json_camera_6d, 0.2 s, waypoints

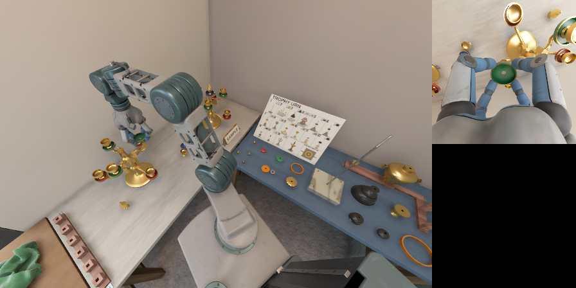R -346 -34 680, -1 65 76, -98 -15 11, 50, tips 0 -35 157, 34 0 157, 0 34 157, -35 0 157. Base. Head -33 51. Camera 1549, 0 -63 -77
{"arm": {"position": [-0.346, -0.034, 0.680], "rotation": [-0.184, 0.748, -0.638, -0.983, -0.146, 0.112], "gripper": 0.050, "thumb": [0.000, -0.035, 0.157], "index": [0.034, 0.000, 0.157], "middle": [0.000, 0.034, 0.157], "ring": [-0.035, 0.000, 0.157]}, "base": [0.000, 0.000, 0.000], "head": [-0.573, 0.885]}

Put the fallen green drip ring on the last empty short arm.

{"arm": {"position": [-0.346, -0.027, 0.689], "rotation": [-0.184, 0.748, -0.638, -0.983, -0.146, 0.112], "gripper": 0.035, "thumb": [0.000, -0.025, 0.154], "index": [0.015, 0.003, 0.150], "middle": [-0.001, 0.015, 0.150], "ring": [-0.016, 0.003, 0.150]}, "base": [0.000, 0.000, 0.000], "head": [-0.572, 0.885]}
